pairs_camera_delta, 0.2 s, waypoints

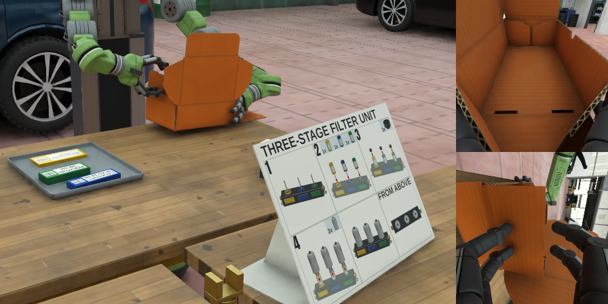R -208 -223 1912, 72 18 68, 32 -94 -9, 51, tips 19 -33 146, 18 34 146, -18 34 146, -18 -34 147. L -44 -140 2087, -77 38 -52, -63 -28 73, 126, tips 18 91 135, 18 -92 135, -18 -89 136, -18 92 135. Base. Camera 602, 3 -94 -33

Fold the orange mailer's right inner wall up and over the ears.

R: position x=+1 y=+0 z=+2 rotation rx=+0.1 ry=+0.0 rz=+0.0 grip=-1 thumb thumb_x=+0 thumb_y=+1 thumb_z=+0 index index_x=+0 index_y=+1 index_z=+0 ring ring_x=+0 ring_y=+0 ring_z=+0 | L: position x=+0 y=+0 z=+0 rotation rx=-0.1 ry=+0.0 rz=+0.0 thumb thumb_x=+1 thumb_y=-4 thumb_z=+3 index index_x=+0 index_y=+7 index_z=+4 middle middle_x=+0 middle_y=+5 middle_z=+4 ring ring_x=+0 ring_y=-9 ring_z=+5 | base forward=+0 left=+0 turn_left=+0.0
